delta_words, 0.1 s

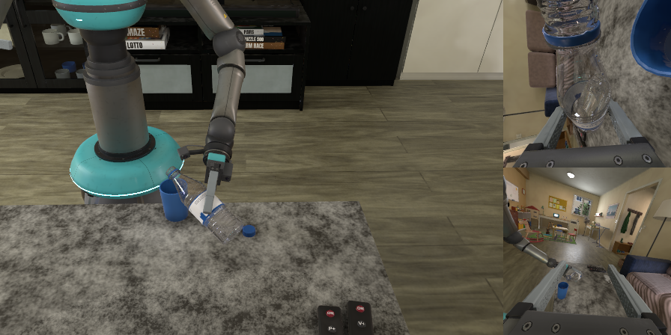R -502 285 797, 97 7 -23, -22 -13 -97, 80. L -90 620 705, -10 41 -91, -15 90 42, 62. Camera 1134, 1 57 82, 100 -1 0

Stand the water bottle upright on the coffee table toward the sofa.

R right 0 L left 9 up 7 near 5 tipaway 5 ccw 3 tipleft 6 close 6
